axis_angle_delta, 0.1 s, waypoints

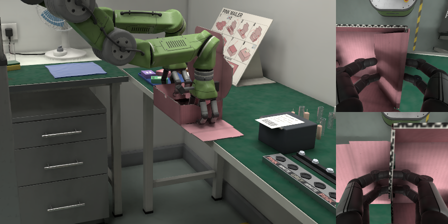R 514 -114 751, 1 0 -100, -3 100 0, 0, tips 19 -8 128, 18 4 128, -18 7 129, -18 -8 129. L 508 93 788, 0 -14 -99, -3 99 -14, 52, tips 18 31 131, 18 -37 130, -18 -32 130, -18 32 131. Base. Camera -136 -1403 1281, 36 88 -32, 93 -38 2

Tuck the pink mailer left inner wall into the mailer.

right position: -0.3 -0.1 -0.8; rotation: -0.03 0.57 -0.82 1.1; gripper: 0.0; thumb: 0.0 1.3 -0.8; index: 0.0 -1.9 -1.4; middle: 0.0 -2.2 -1.5; ring: 0.0 2.2 -1.5
left position: 0.0 0.3 -1.0; rotation: 1.00 0.01 0.01 6.8; gripper: 4.5; thumb: 0.0 -0.3 0.0; index: 0.0 0.5 0.0; middle: 0.0 0.0 0.1; ring: 0.0 -0.7 0.0
base: 0.0 0.0 0.0
